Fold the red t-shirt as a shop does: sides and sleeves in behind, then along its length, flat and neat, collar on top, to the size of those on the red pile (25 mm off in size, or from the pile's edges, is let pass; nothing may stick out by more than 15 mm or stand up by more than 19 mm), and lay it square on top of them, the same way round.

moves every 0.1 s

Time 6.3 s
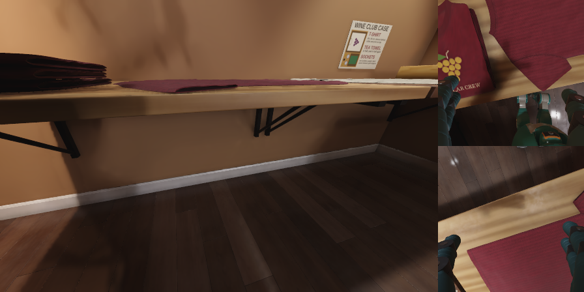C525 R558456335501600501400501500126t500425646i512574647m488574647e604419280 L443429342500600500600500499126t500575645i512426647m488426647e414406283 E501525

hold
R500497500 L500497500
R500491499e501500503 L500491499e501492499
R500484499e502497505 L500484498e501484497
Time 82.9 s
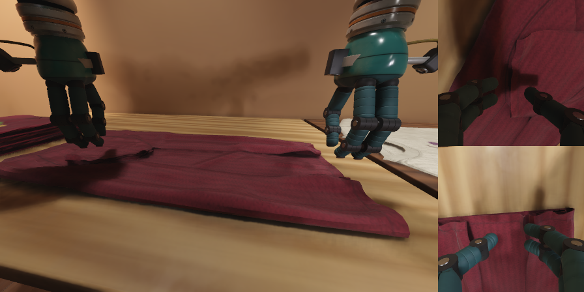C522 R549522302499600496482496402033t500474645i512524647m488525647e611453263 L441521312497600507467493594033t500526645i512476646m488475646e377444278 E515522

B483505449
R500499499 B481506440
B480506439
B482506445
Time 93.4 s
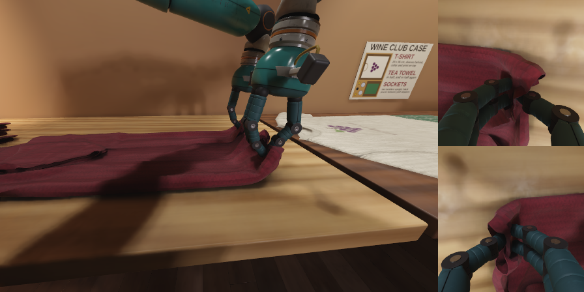C522 R518523307487599499401487490001t500487645i512505647m488505647e594456276 L514523353487599499599513509001t500512645i512495647m488494647e460458315 E515522

R488480499500500496500 L489480500500500496500
R488481499500500496500 L488482499500500496500
R487481499500500496500 L487481499501500496500
R486483499500500496500 L486482499500500496500
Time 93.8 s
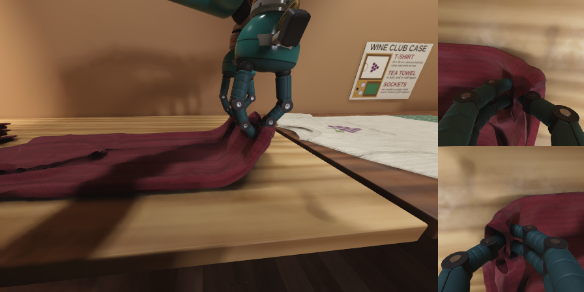C522 R513515306493600499401493490001t500487645i512505647m488505647e587450279 L509515352493600500599507509001t500512645i512495647m488494647e450452316 E515522

R485484499501500496500i500478488 L486484500500500496500
R486485499501500496500 L486486500500500497500
R488487498500500497500 L487487499500500497500
R489490499500500498500 L489490499500500497500
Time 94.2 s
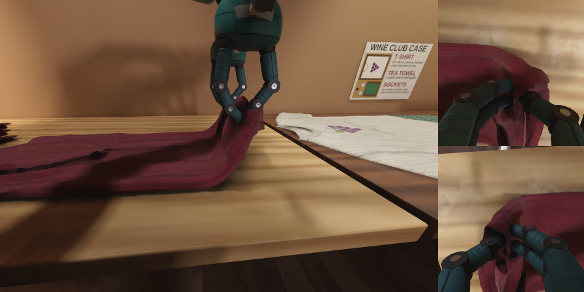C522 R507509306498600500400498490001t500487645i512504647m488505647e580445281 L503509352499600500600501509000t500512645i512495647m488494647e440449315 E515522

R491492499500500498500 L491492500
R494495499 L495496500500500499500
hold
L500500500
hold
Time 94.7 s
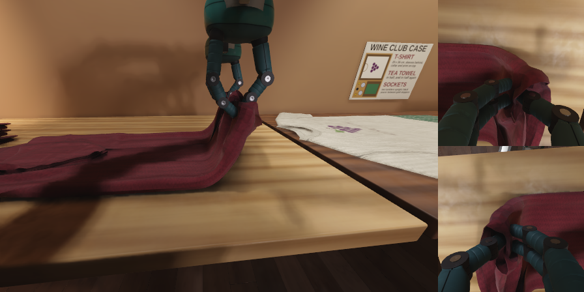C522 R505507306500600500400500490001t500487645i512504647m488505647e576443281 L501507352500600500600500509000t500512645i512495647m488494647e437448315 E515522

hold
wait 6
B499503500
B498506500
B497510500
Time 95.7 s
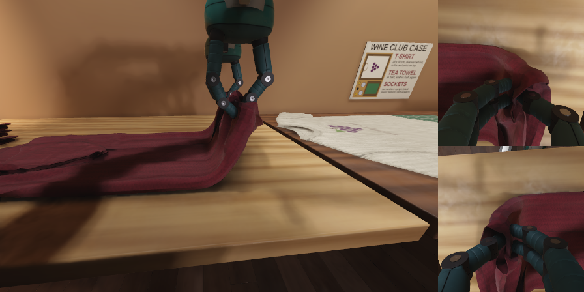C522 R505507306500600500400500490001t500487645i512504647m488505647e576443281 L501507352500600500600500509000t500512645i512495647m488494647e436448315 E515522

B496513500
B494517500
B493520501
R499500500 B492523501
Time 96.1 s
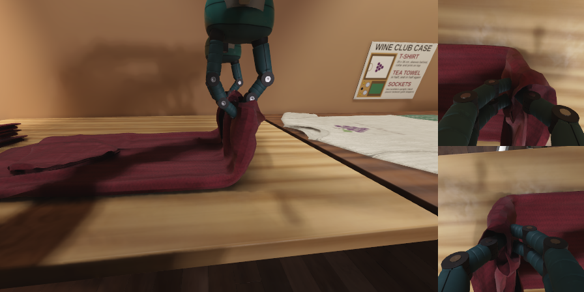C522 R505507306500600500400500490001t500487645i512504647m488505647e576443281 L501507352500600500600500509000t500512645i512495647m488494647e437448315 E515522

B492525500
B491528500
B490530500
B489532501
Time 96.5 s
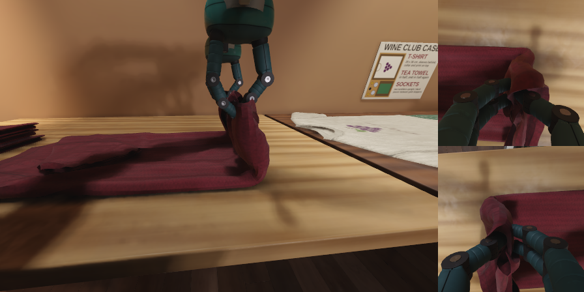C522 R505507306500600500400500490001t500487645i512504647m488505647e576443281 L501507352500600500600500509000t500512645i512495647m488494647e437447315 E515522

B488534501
B488536500
B488537500
B487538501
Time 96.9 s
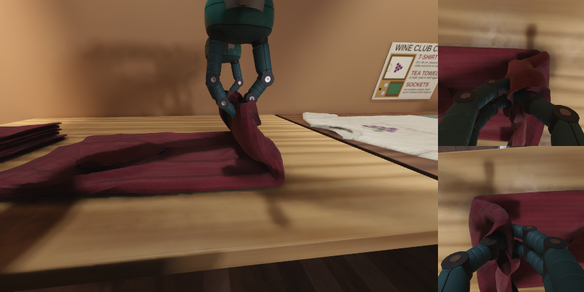C522 R505507306500600500400500490001t500487645i512504647m488505647e576443281 L501507352500600500600500509000t500512645i512495647m488494647e437448315 E515522

B487539501
B487539500
B487538500
B487538501
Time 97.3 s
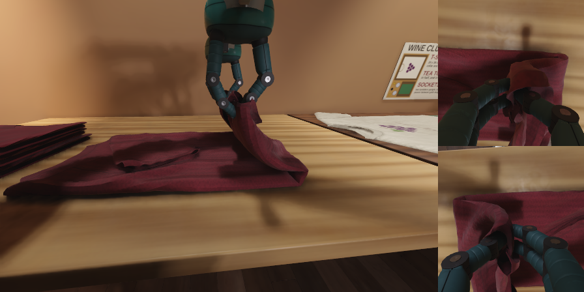C522 R505507306500600500400500490001t500487645i512504647m488505647e577443281 L501507352500600500600500509000t500512645i512495647m488494647e437448315 E515522

B487537501
B488536500
B489535500
B489533500
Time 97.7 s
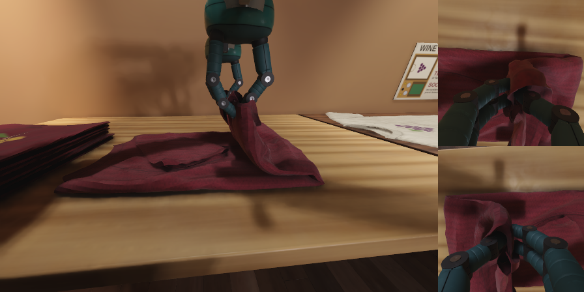C522 R505507306500600500400500490001t500487645i512504647m488505647e577443281 L501507352500600500600500509000t500512645i512495647m488494647e437448315 E515522

B489531501
B490528501
B491526500
B492523500
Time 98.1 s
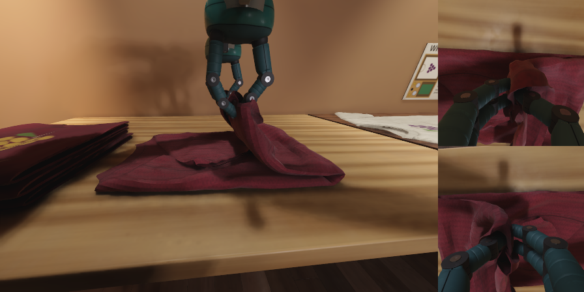C522 R505507306500600500400500490001t500487645i512504647m488505647e577443281 L501507352500600500600500509000t500512645i512495647m488494647e437448315 E515522

B493521500
B495517500
B496514500
B496511500
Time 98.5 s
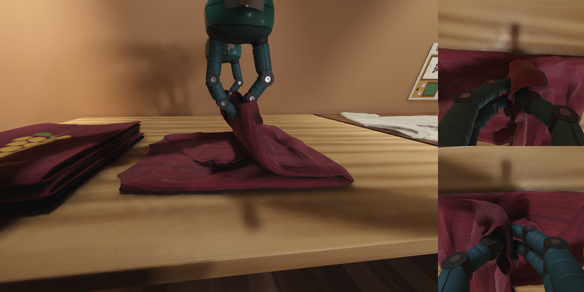C522 R505507306500600500400500490001t500487645i512504647m488505647e577443281 L501507352500600500600500509000t500512645i512495647m488494647e437448315 E515522

B497507500
B499503500
hold
hold
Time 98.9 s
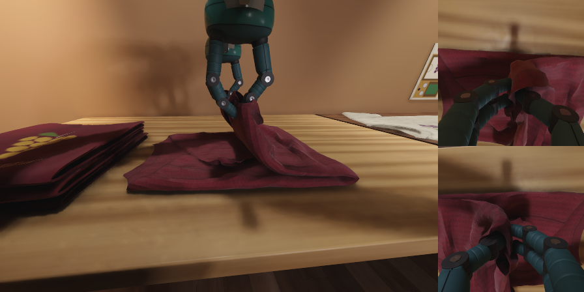C522 R505507306500600500400500490001t500487645i512504647m488505647e576443281 L501507352500600500600500509000t500512645i512495647m488494647e437448315 E515522

hold
hold
hold
hold
hold
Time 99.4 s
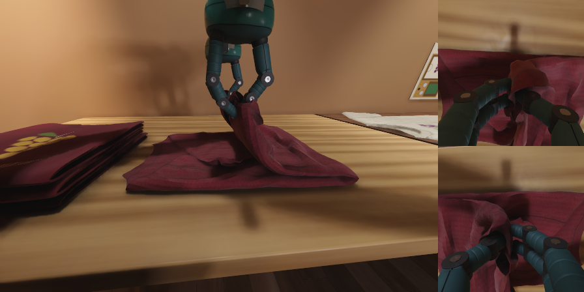C522 R505507306500600500400500490001t500487645i512504647m488505647e576443281 L501507352500600500600500509000t500512645i512495647m488494647e437448315 E515522

R497502500500500498500 L497502500500500498500
R493505499500500496500 L493505499500500496500
R490507499501500495500 L490507499500500495500
R489508499501500495500 L490508499501500495500
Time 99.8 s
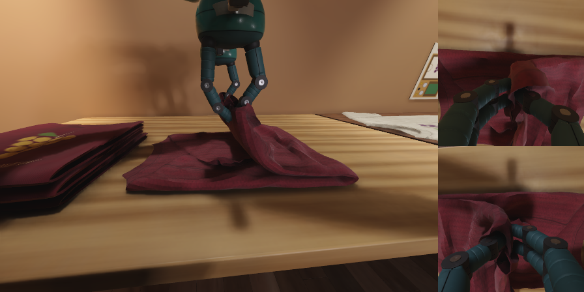C522 R503509305504600501401504490001t500487645i512504647m488505647e572443282 L499509351505600500599495509000t500512645i512495647m488494647e432449315 E515522

R489508499501501494500 L489508499501500494500
R488509499500501493500 L488509499500500493500
R486510499500500493500 L486510499500500493500
R485510498501500493500 L485511499501500493500
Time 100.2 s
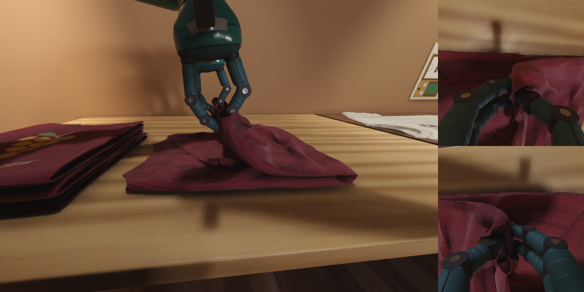C522 R498513305514599501401514491001t500487645i512504647m488505647e561444284 L494513351514599501599486509000t500512645i512495647m488494647e422451313 E515522

R485510498501500492500 L485511499501500492500
R485511498501500492500 L485511499501500492500
R484511498501500492500 L485510499501500492500
R484511498501500492500 L485510499500501491500
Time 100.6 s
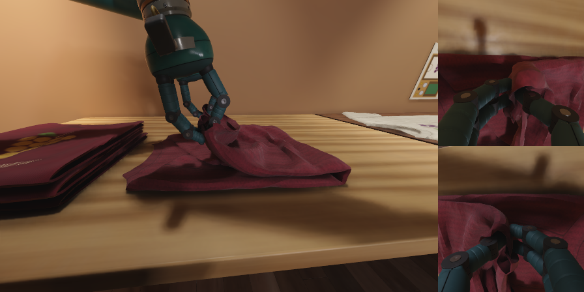C522 R492518304526597502404526491001t500487645i512504647m488505647e548446284 L488518350526597503596474509000t500512645i512495647m488494647e410455309 E515522

R485510498501500492500 L485510499500500492500
R485509499501500492500 L485510498501500492500
R486509499501500493500 L486509498501500492500
R487509498501500493500 L487509499500500493500
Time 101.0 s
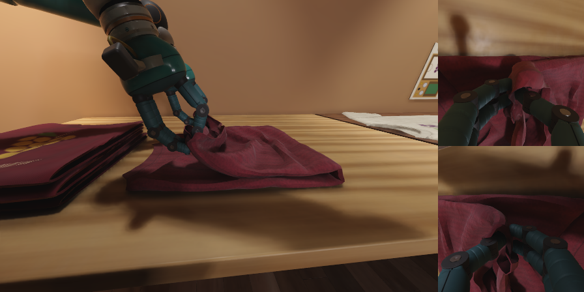C522 R485522304537593504408537492001t500487645i512504647m488505647e534450283 L481522350538593504592462508000t500512645i512495647m488494647e400458305 E515522

R488508499500500494500 L489508499500500494500
R490507499500500495500 L489507499500500494500
R491506499501500495500 L490506499500500495500
R492505499501500496500 L492505499501500496500
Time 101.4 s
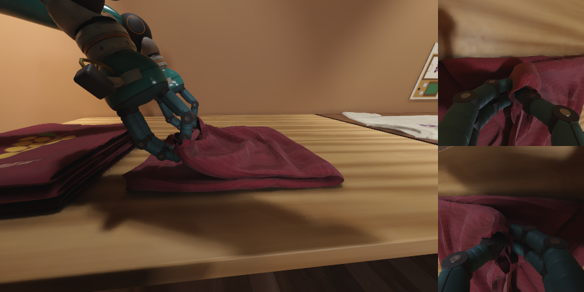C522 R481525303545589504411545492001t500487645i512504647m488505647e524453280 L477525349545589504589455508000t500512645i512495647m488494647e394460301 E515522

hold
R499501499500500499500 L499500500
hold
R500500500
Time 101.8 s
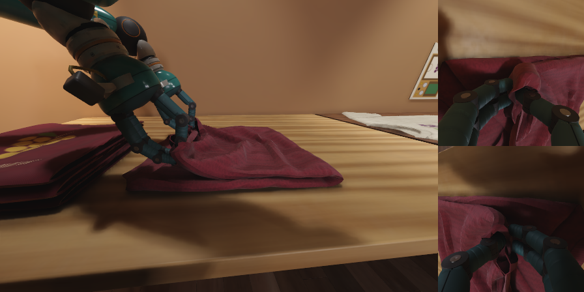C522 R480526303547588504412547493001t500487645i512504647m488505647e521454279 L476526349547588504588453508000t500512645i512495647m488494647e393460300 E515522

hold
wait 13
R497501500 L497501500
R495501499 L495502500
R493502498 L492502500
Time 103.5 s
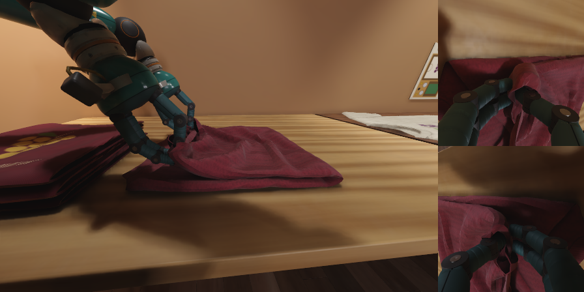C522 R479526303547588504412547493001t500487645i512504647m488505647e520455278 L475526349547588504588453508000t500512645i512495647m488494647e392460299 E515522

R491502498 L491502500
R490503498 L490502500
R491502498 L491502500
R492502498 L492502500
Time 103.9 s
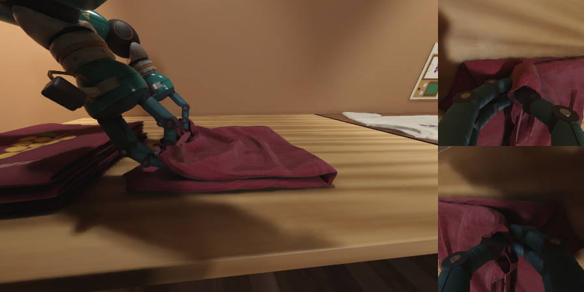C522 R475527302547588504412547493001t500487645i512504647m488505647e516457276 L471527349547588504588453508000t500512645i512495647m488494647e390460298 E515522

R494502499 L494502500
R496501500 L496501500
hold
R500500500
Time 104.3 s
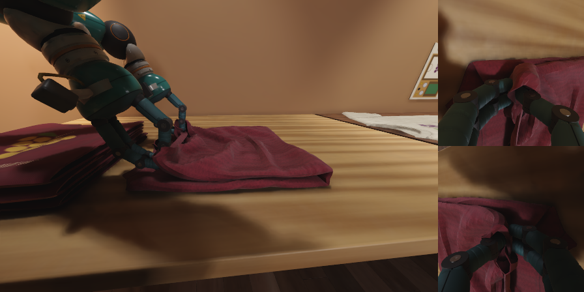C522 R473528302547588504412547493001t500487645i512504647m488505647e514457275 L469528349547588504588453508000t500512645i512495647m488494647e389460297 E515522

hold
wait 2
R500500500500500502500t500525487i500482490m500481490 L500500500500500502500t500475486i500519490m500518490
R499500500499500504500t500512493i500496495m500495495 L499500500499500504500t500488493i500505495m500505495
R499499500499500507500t500497499i500511499m500510499 L499499500499500506500t500504499i500489499m500490499
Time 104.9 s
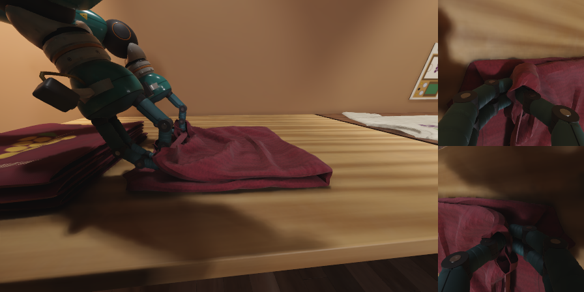C522 R473528302544590504411544492001t500487645i512505647m488506647e516457276 L469528349544590504589455508001t500512645i512495647m488494647e390460297 E515522

R499499500499500509500t500491500i500516500m500515500 L499499500499500509500t500510500i500484500m500485500e508493506
R498498500499500511500t500488501i500517500m500516500 L498498500499500511500t500513501i500483501m500484501
R496498500499500513500i500511501m500511501 L497498500499500513500t500509501i500489501m500490501
R495498500499500515500t500497500i500504500m500504500 L495499500499500515500i500496500m500496500
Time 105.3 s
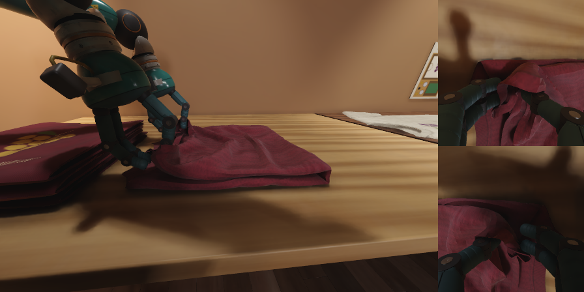C522 R471526302529596503405529492027t500477645i512521646m488521646e525454280 L467526349530595503595470509027t500523645i512478647m488479647e394456301 E515522

R494500500499500515500 L494501499499500516500t500500501
R493500500499500516500t500502500i500498500m500498500 L493500500499500516500t500499500i500501500m500501500
R492500500499500516500t500506499i500496499m500495499 L492499499499500516500
R491500499499500515500t500509497i500493498m500493498 L491499499499500515500t500495498i500504499m500504499
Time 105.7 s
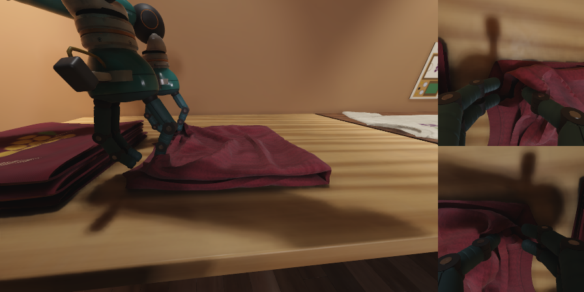C522 R468526301506600501401506491025t500479645i512521646m488520646e536455284 L464527349506600501599494509027t500522646i512478647m488479647e401455305 E515522

R491500499498500514500t500499500i500501500m500501500 L491500499499500514500t500500499i500501500m500501500
R490500500499500513500t500496501 L490500499499500513500t500501500
R491499500499500512500 L490499500499500512500t500502501m500498501
R491497499499500509500i500502501 L491497500499500510500m500499500
